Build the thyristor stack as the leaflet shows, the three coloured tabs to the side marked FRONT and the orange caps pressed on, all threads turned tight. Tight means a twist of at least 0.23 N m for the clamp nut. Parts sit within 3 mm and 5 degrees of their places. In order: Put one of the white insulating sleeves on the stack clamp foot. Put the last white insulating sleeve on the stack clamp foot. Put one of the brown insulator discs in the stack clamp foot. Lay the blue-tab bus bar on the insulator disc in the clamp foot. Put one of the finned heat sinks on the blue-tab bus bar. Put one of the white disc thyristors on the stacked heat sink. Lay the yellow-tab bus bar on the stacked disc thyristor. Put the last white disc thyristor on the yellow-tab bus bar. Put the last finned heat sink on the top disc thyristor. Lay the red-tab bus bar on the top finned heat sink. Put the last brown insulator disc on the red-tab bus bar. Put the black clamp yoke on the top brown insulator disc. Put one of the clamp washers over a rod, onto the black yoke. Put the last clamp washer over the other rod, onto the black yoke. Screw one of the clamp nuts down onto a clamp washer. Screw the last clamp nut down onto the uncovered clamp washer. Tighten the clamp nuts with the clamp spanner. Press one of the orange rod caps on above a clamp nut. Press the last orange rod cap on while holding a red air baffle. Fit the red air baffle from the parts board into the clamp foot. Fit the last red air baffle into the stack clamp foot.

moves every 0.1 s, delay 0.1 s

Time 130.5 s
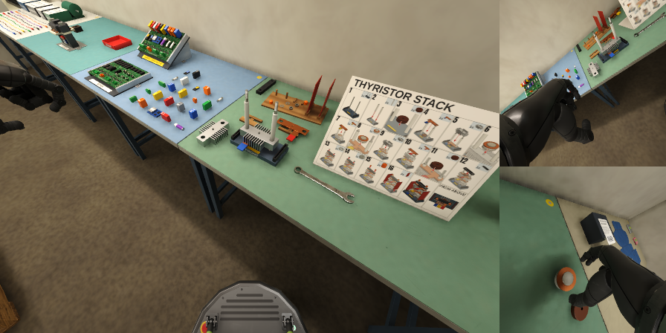C552 R697620302499598483600500499074t515502624i524592625m506592625r490540566l479539559e639548242 L403558322500600500443500418030t516484607i516422608m506456574r490460566l479461559e365542238 E500548

R499502500
hold
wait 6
R498499502
hold
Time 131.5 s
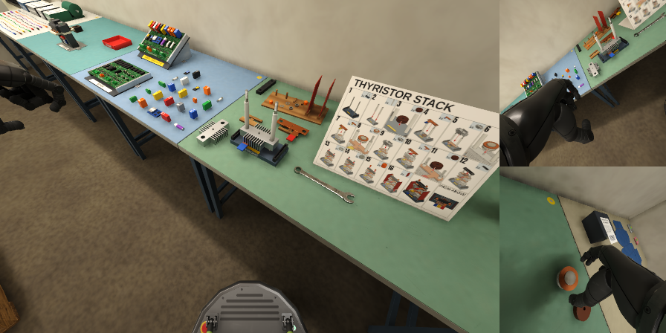C552 R697622302499598483600500499074t515502624i524592625m506592625r490540566l479539559e639548243 L403558322500600500443500418030t516484607i516422608m506456574r490460566l479461559e365542238 E500548

hold
hold
R499509502
R498518503500500499500
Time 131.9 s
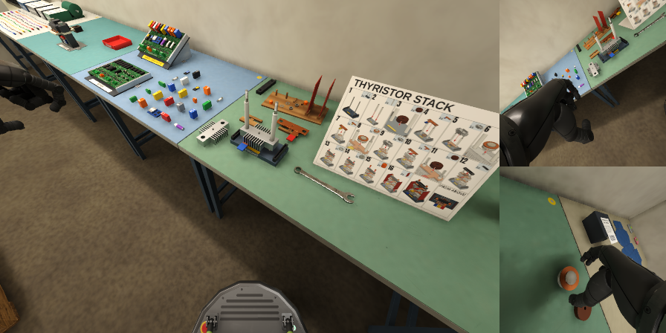C552 R697622303499598483600500499074t515502624i524592625m506592625r490540566l479539559e639548244 L403558322500600500443500418030t516484607i516422608m506456574r490460566l479461559e365542238 E500548

R498523503
R498522502
R499517501
R499512500
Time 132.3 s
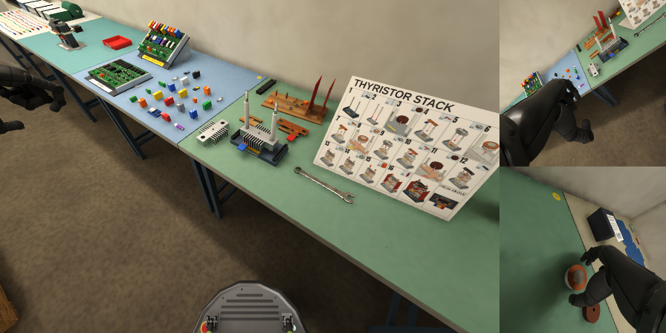C552 R696630303500598483600500498074t515502624i524592625m506592625r490540566l479539559e638550248 L403558322500600500443500418030t516484607i516422608m506456574r490460566l479461559e365542238 E500548

R499506500
hold
R500499500
Rt500504500i500496500m500497500
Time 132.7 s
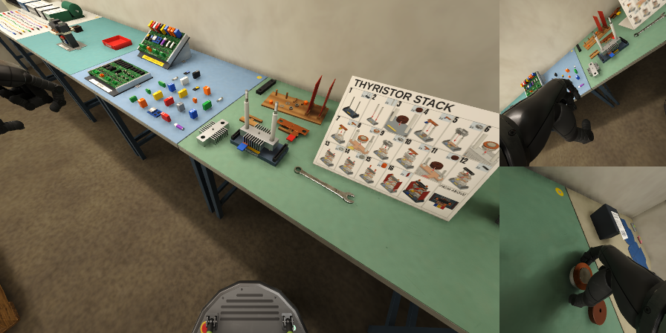C552 R696633303500598483600500499074t515502624i524592625m506592625r490540566l479539559e638551249 L403558322500600500443500418030t516484607i516422608m506456574r490460566l479461559e365542238 E500548

Rt500507500i500493500m500495500
Rm500495500
Rt500506500i500494500m500495500
Rt500505500i500494500m500495500
Rt500505500i500494500m500495500
